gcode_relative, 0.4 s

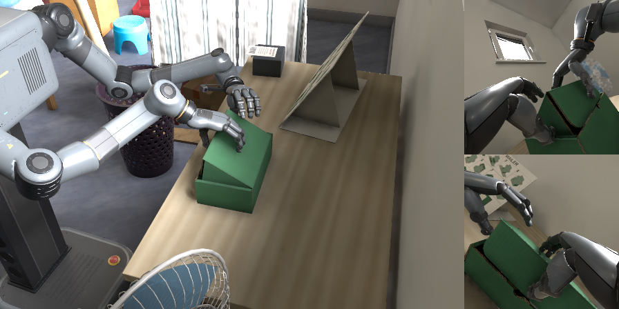R 618 153 124, 25 8 -97, 92 28 26, 74, tips 16 2 124, 28 93 124, 6 92 124, -17 91 121. L 627 270 128, 43 -71 -55, -44 37 -82, 68, tips 18 -10 123, 28 -94 125, 6 -94 125, -17 -94 121. Base. Camera 1008 -765 926, -28 71 -64, 93 36 -2

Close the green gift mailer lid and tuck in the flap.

T1 G91 G1 X-3.2 Y0.1 Z-1.7 A-0.3 B1.2 C0.2 S59.5
T1 M100 (index) -0.7 -3.2 0.2
T2 G91 G1 X0.0 Y0.0 Z0.0 A0.0 B0.0 C0.0 S89.8
T2 M100 (thumb) 0.2 -1.0 0.1
